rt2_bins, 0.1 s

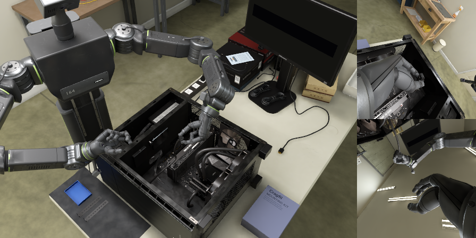R 505 -21 423, 84 28 47, -38 92 13, 28, tips 13 19 104, 20 59 105, 5 59 105, -8 34 56, -18 33 50. L 541 175 360, -43 -79 -45, -85 19 48, 5, tips 14 -27 104, 13 -51 106, 5 -38 52, -9 -36 47, -18 -35 43. Base. Camera 1099 -192 1169, -58 36 -73, 55 83 -2

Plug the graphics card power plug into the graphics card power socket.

0 131 146 124 118 132 128 166 128 128 128 128 128 128 128 128 128 128 128 128 128 128 128 128 130 127 125 139 136 255 128 128 128 128 128 128 128 128 128 128 128 128 128 128 128 128 128 128
